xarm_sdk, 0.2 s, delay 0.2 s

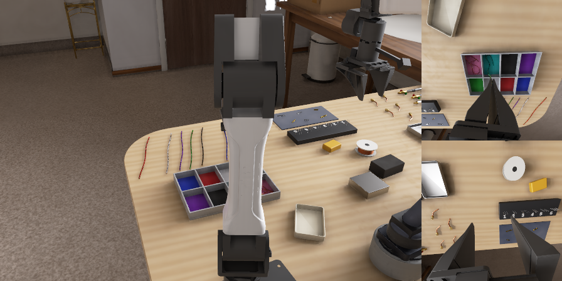R 397 -296 117, -4 5 -100, -4 100 6, 75. L 288 181 103, 0 -1 -100, 33 94 -1, 2. Camera -296 510 564, 78 -34 -52, -41 -91 -1
right.set_servo_cartesian([397.3, -295.6, 117.0, 176.8, -1.9, -177.6])
right.set_gripper_position(850)
left.set_servo_cartesian([288.1, 181.2, 102.8, -179.5, 0.2, 160.7])
left.set_gripper_position(28)

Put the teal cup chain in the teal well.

right.set_servo_cartesian([397.3, -295.5, 117.1, 176.8, -1.9, -177.5])
left.set_servo_cartesian([287.4, 188.0, 57.5, -180.3, -6.6, 161.0])
left.set_gripper_position(26)
